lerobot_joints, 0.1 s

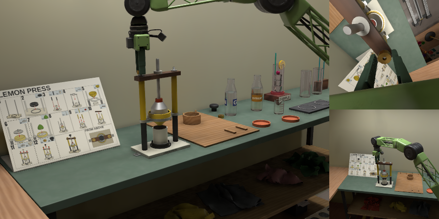R joints -12 44 54 0 82 165, 1008 209 302, 0 0 -100, -47 88 0, 35. Torso joints 560. Base. Camera 626 1560 536, 21 -94 -25, -98 -21 -3
{"j1.pos": -12.4, "j2.pos": 43.5, "j3.pos": 54.0, "j4.pos": 0.2, "j5.pos": 82.4, "j6.pos": 164.5, "grip.pos": 34, "t1.pos": 559.5, "forward.pos": 0.0, "left.pos": 0.0, "turn_left.pos": 0.0}

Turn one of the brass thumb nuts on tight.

{"j1.pos": -12.4, "j2.pos": 43.5, "j3.pos": 54.1, "j4.pos": -0.1, "j5.pos": 82.3, "j6.pos": 149.9, "grip.pos": 34, "t1.pos": 559.5, "forward.pos": 0.0, "left.pos": 0.0, "turn_left.pos": 0.0}
